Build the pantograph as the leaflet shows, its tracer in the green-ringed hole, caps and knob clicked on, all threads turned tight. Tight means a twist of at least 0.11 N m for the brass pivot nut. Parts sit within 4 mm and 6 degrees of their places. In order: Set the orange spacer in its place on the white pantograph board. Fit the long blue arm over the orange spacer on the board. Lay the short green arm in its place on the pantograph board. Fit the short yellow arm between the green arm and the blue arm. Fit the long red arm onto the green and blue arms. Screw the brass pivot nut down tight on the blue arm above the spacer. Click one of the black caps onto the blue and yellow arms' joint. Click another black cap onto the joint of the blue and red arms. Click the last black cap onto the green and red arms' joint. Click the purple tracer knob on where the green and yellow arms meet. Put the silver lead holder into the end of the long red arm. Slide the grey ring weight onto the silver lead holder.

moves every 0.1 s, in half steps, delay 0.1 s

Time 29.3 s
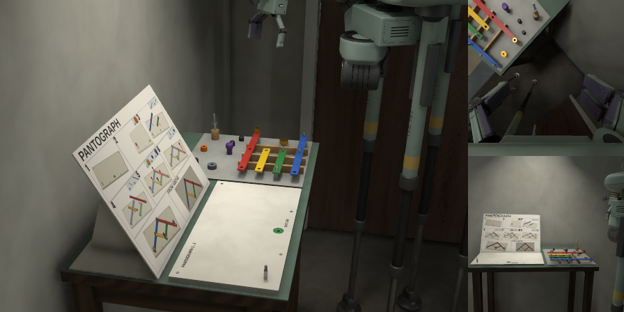C525 R522609698486599493445498583120e601585747

hold
Re489512506
Re473528514
Re463542520
Re465534515
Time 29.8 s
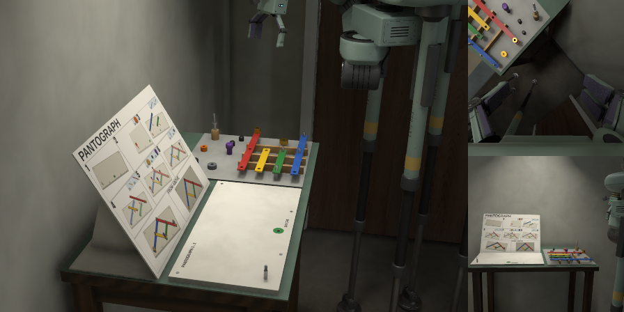C525 R522609698486599493445498584120e597590749

hold
hold
hold
B500502502
B499507507
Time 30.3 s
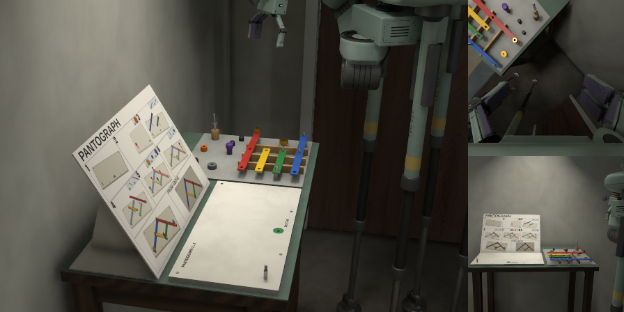C525 R522609698486599493445498584120e594592750

B498514514
B497521521
B497526527
B496531532
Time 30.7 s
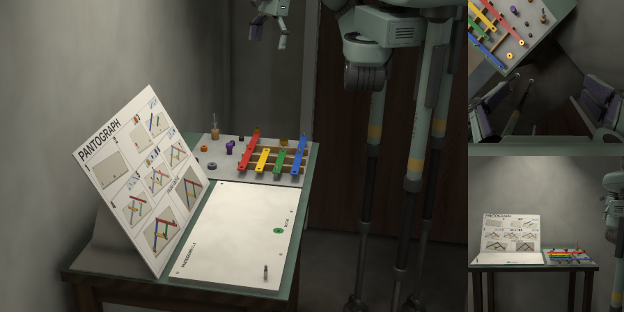C525 R523609689486599492442498582120e594592744

B496534536
B495538539
B494541542
B493543544
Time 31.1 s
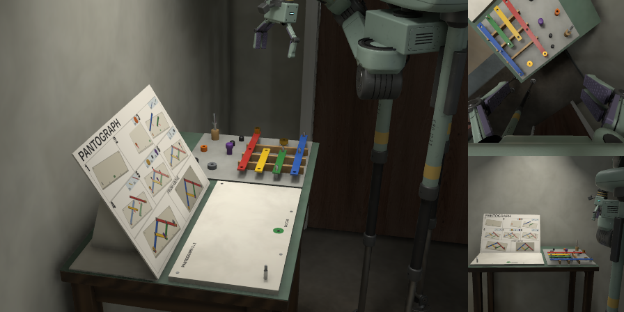C525 R528609664487599491434498575120e592592725

B494543545
B494543545
B494542544
B494540542
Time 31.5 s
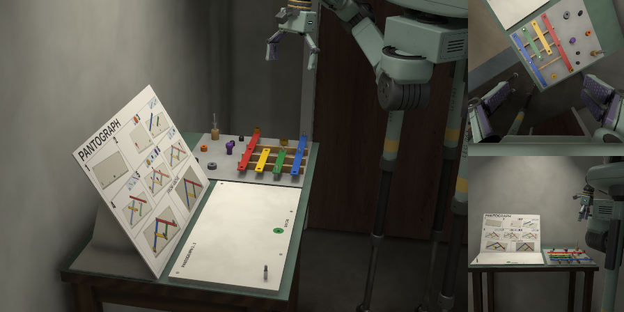C525 R537609632488599489425498566120e593592701

B495537538
B495533534
B496528529
B497523523
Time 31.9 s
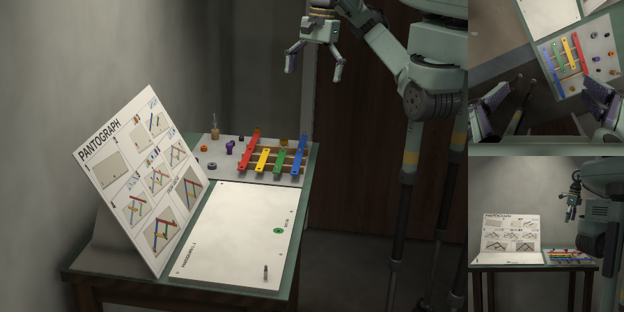C525 R550609603490599488418498557120e598592677

B498517517
B499511511
hold
hold
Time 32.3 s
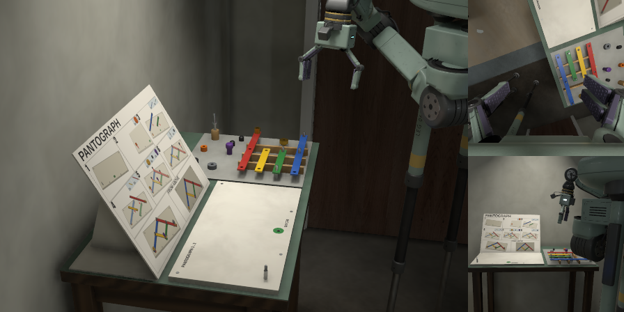C525 R556609593490599488415498553120e600592670

hold
R486496507500508500460e517482500
R468498518498516501460e532470499
R445514531498526501460e527482503
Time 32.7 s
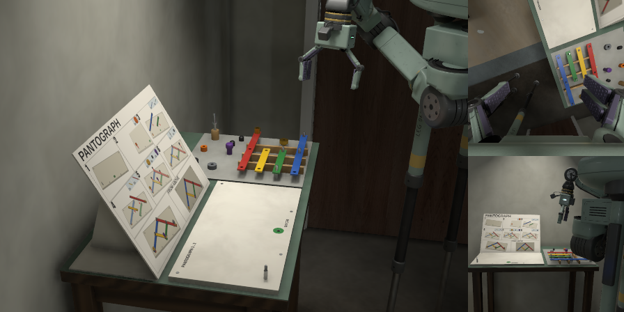C525 R555609594490599488416498554119e601591670

R430534541497532503460e513504506
R419546545497536503460e503516507
R418550548497540503460
R418550548497540503460
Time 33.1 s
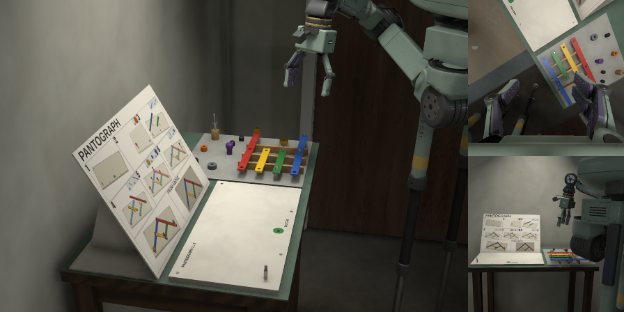C525 R542614601487598488429499571090e604590671

R417550546498540505460
R417550546498538505462
R419548547498538505500
R418548548500540504500e474524499
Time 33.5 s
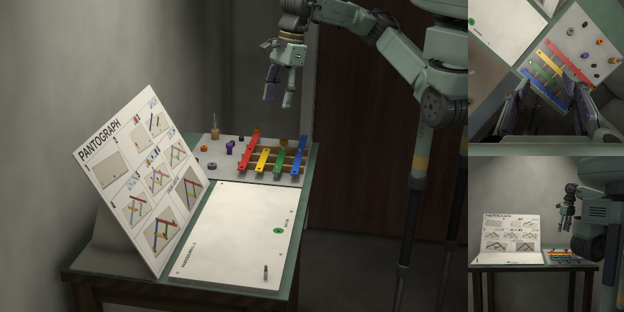C525 R525624611482598490452500588053e602593672

R417548546500540506500e466528496
R417550546500540506500
R415552547500540506500
R415550547500540506500
